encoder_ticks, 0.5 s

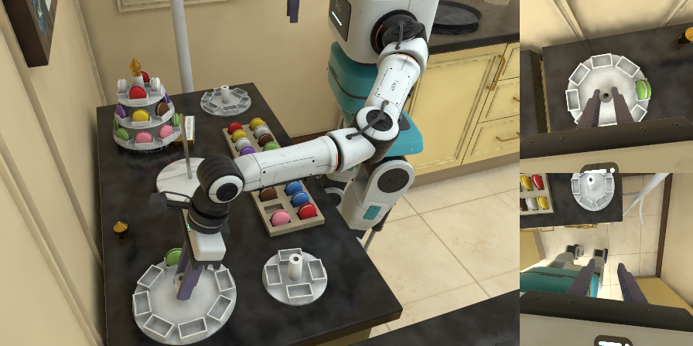R joints 134 52 -88 134 -45 97 -95, 240 -179 249, 0 0 -100, 0 -100 0, 50. L joints 68 61 -55 47 -107 74 -6, 573 635 35, 34 8 -94, 21 -98 0, 25. Torso joints 391. Base. Camera 472 1120 707, -7 -76 -64, -99 10 -1
3569,2642,1044,3569,1533,3148,964,50,2820,2742,1426,2582,836,2888,1978,25,391,0,0,2048

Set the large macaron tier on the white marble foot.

3570,2642,1044,3569,1533,3148,964,50,2887,2764,1417,2727,773,3002,2212,0,391,0,0,2048
